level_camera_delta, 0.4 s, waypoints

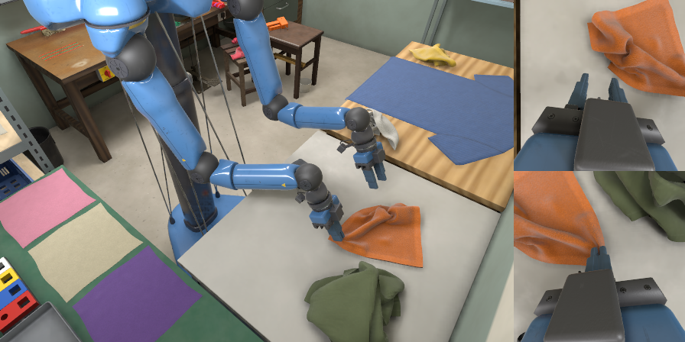R 214 857 549, 43 86 -28, -55 0 -83, 4. L 370 825 735, 37 85 -38, -72 0 -70, 40. Base. Camera 1047, -2 72 69, 100 3 0

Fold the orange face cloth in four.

R500500500500500500496 L498512479495519497500 B500500500
